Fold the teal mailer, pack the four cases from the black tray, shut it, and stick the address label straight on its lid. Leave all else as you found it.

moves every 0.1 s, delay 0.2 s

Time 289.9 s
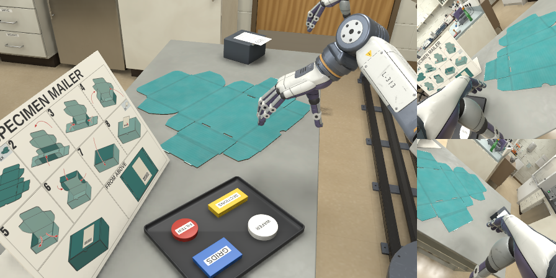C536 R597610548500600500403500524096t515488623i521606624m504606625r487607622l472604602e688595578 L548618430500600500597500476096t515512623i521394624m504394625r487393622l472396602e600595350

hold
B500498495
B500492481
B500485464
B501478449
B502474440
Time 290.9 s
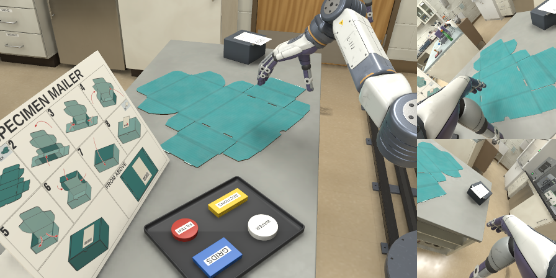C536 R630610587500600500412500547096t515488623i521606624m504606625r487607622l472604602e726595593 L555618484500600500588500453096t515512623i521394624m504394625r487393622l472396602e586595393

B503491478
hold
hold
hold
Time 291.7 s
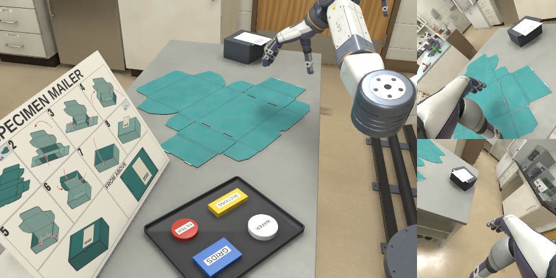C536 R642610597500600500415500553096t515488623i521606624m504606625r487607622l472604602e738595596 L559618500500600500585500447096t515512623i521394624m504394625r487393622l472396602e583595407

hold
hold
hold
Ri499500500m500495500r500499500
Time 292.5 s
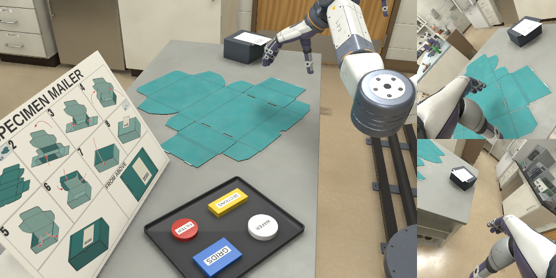C536 R642610597500600500415500553087t515488623i518605624m504575620r488585622l473594607e738595596 L559618500500600500585500447096t515512623i521394624m504394625r487393622l472396602e583595407

Rr501482461l502470454
Rr501498480l501495469
Rl501501491
Rm500500499r500500495l501499497
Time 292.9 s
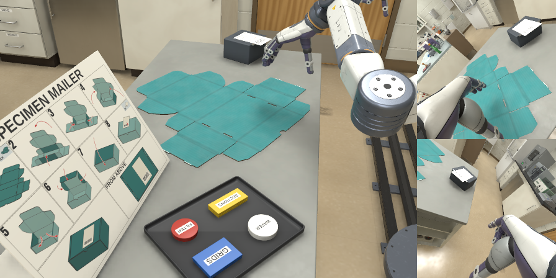C536 R642610597500600500415500553072t515488623i515605624m506544575r490540571l478539563e738595596 L559618500500600500585500447096t515512623i521394624m504394625r487393622l472396602e583595407

Rr500500498l500500498
Rl500500498
Rl500501499
R499500499
R497501496498500501500
R493503491494500503500
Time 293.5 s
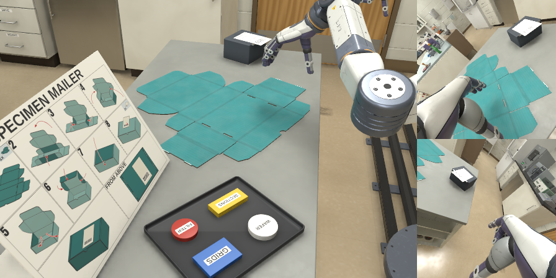C536 R642610597500600500415500553072t515488623i515605624m506544575r490540566l479539560e738595596 L559618500500600500585500447096t515512623i521394624m504394625r487393622l472396602e583595407

R488504484490500505500e497502500
R484505477486500506500e495503500
R480504470482501508500e494503500
R476504463477501509500e492505500
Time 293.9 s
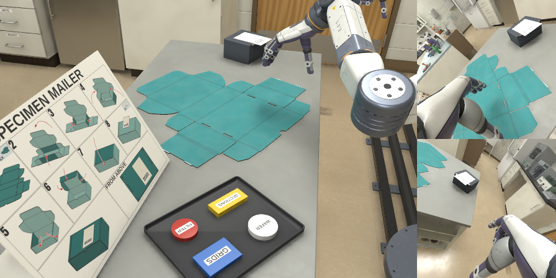C536 R638611591495599490415501553072t515488623i515605624m506544575r490540566l479539560e736596596 L559618500500600500585500447096t515512623i521394624m504394625r487393622l472396602e583595407

R474501456471502510500e491505500
R472497451466503509500e489507500
R472493448461505508500e490506500
R472487446455507507500e488508499
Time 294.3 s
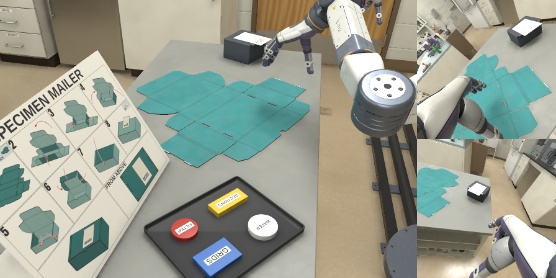C536 R629611574484589457416510553072t515488623i515605624m506544575r490540566l479539560e733598596 L559618500500600500585500447096t515512623i521394624m504394625r487393622l472396602e583595407

R473481446450509504500e486510498
R474475449445510500500e486511498
R473469455441511497500e485510498
R473466465437511493500e484511497
